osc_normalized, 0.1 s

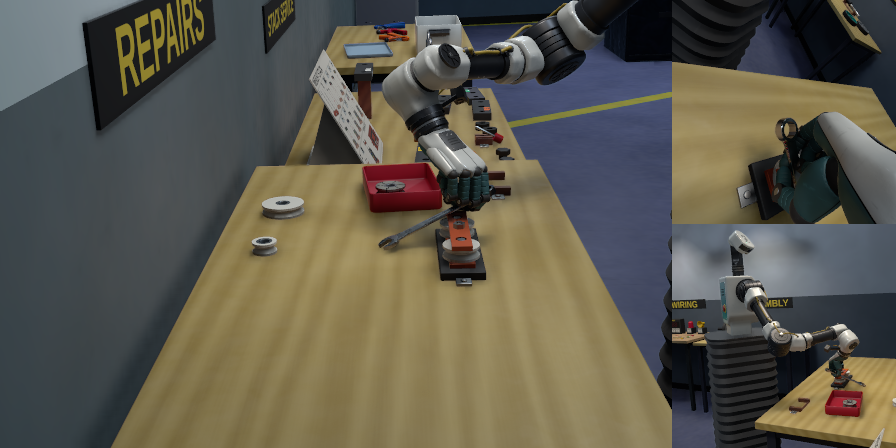R 348 -378 46, 0 -1 -100, -1 100 -1, 0, tips 18 40 107, 19 52 108, 7 43 74, -10 40 66, -22 39 59. Base. Camera 1422 557 534, -61 -72 -33, -75 66 -4

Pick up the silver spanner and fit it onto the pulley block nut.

[0.000, 0.000, 0.000, 0.000, 0.000, 0.000, 1.00, -0.002, -0.039, 0.009, -0.007, 0.045, 0.007, 0.000, 0.000, 0.000, 0.000, 0.000, 0.000, 0.000, 0.000, 0.000, 0.000, 0.000, 0.000]
